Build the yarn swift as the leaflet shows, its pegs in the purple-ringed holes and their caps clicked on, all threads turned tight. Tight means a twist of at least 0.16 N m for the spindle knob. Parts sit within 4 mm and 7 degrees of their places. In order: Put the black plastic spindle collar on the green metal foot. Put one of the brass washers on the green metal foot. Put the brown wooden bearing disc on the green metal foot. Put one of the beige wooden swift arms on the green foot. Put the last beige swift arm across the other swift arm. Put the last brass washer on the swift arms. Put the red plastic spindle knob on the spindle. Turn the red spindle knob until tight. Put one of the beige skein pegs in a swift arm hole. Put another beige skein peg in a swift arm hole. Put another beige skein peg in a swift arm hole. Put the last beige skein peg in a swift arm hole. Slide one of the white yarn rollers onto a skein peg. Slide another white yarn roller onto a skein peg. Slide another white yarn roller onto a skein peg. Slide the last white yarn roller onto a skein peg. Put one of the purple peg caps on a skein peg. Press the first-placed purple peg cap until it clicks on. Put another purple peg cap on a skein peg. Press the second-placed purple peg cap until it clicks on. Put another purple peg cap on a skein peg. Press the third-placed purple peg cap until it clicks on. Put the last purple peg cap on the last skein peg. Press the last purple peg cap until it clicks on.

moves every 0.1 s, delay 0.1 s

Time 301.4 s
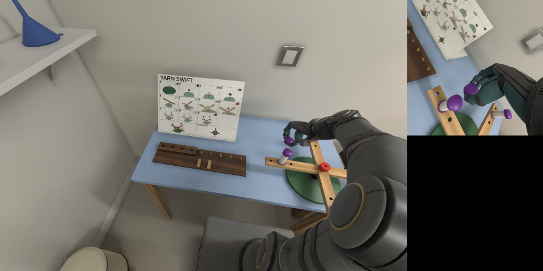C549 R583616343500600501486499599024t513521605i518557605m503558605e548543259

R541488445499513500500
R538488444499512500500
R536489442499512500500
R534490441499511500500
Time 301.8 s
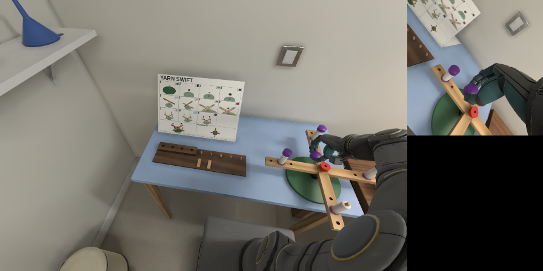C549 R597612324500600501501499600024t513521605i518557606m503558605e544543250

R532493440499510500500
R530495442499509499500
R525499448500507500500
R520503456500505500500
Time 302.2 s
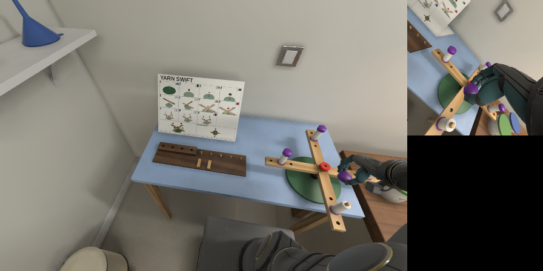C549 R608609301500600501514499599024t513521605i518557606m503558605e539544243

R514507468
R510510478499501500500t501513497i500491498m500497500
R505510489t501511497i500492498m500498499
R503508495
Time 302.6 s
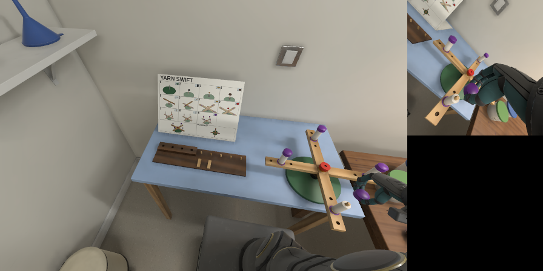C549 R612612292500600501516499599024t513521605i518557606m503558605e539544243

R501505499
hold
hold
hold
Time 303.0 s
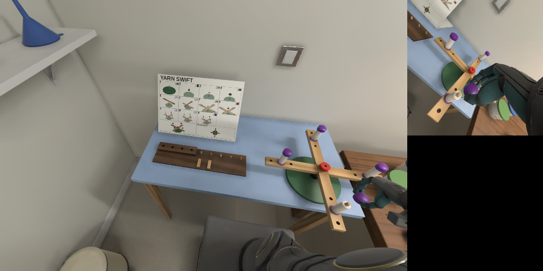C549 R612613291500600500516500599024t513521604i518557606m503558605e540544243

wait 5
R500501502
hold
hold
hold
R500510500502500502500
R499520499504500503500
